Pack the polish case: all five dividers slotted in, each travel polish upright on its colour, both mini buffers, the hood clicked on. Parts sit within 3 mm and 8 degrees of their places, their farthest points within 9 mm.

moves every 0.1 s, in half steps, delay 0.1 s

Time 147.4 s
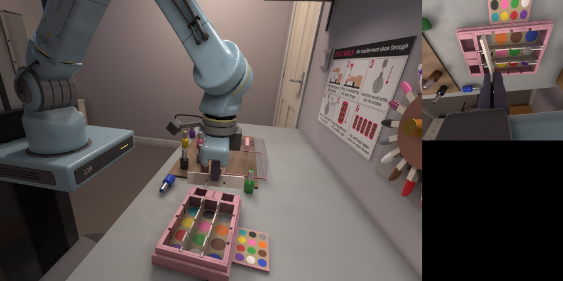C521 R506555338501600500488500401002e452449366

R474548428498514501500
R483544455
R492532479
R498518494500500500500
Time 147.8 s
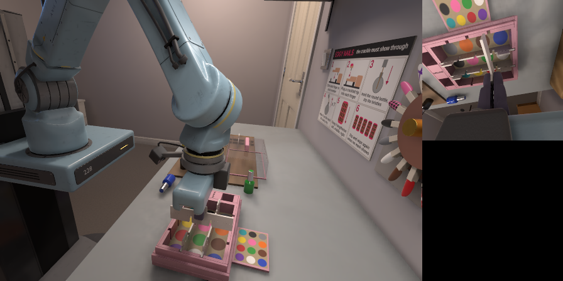C521 R500564323500600500477500403002e454455356

hold
hold
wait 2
R499502502500502500500
R497506503
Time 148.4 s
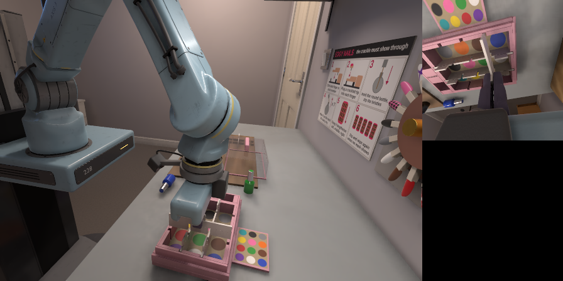C521 R500566322500600500477500403002e455457355

R497508503
R498508501
hold
R500502500
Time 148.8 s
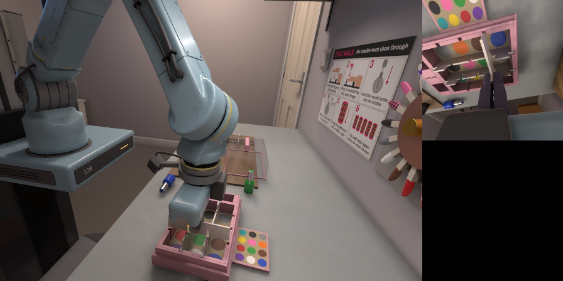C521 R500568323500600500477500403002e455457355

hold
hold
R500500500501500504500
R498498501502500508500
R500498500502500508500
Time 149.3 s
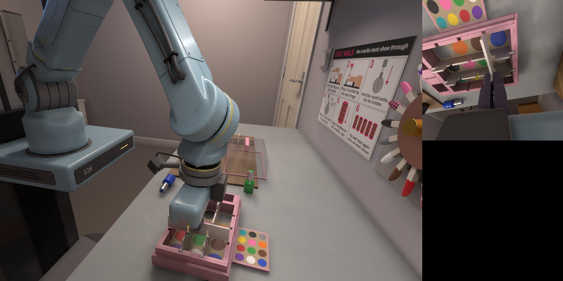C521 R500568323498600500476500403002e455458355

R500500500502500506500
R502504499501500504500
R502508501
R502512501
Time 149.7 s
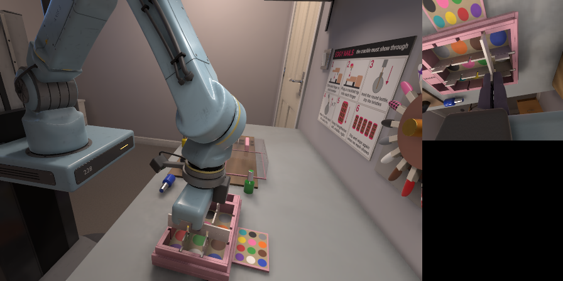C521 R500568322495600501476500403002e457459355

R504514499
R502514499499500496500
R498516501498500494500
R498524501498500494500
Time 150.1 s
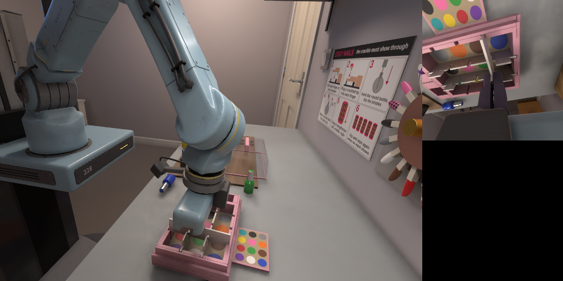C521 R500571322497600501476500403002e458460355

R498532501499498496500
R498534501
R501528502
R501512502
